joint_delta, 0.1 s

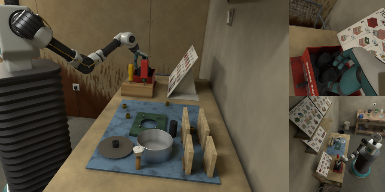R joints 46 -7 76 -8 -83 5, 655 -184 135, 0 1 -100, 100 -6 0, 39, tips 15 20 124, 24 74 125, 6 74 125, -10 41 64, -22 40 58. Torso joints 349. Base. Camera -200 -1223 505, 60 69 -40, 76 -65 3

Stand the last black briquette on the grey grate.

R537524503507460518501t500500500i500500500m500501500r500500500l500500501 B500500500
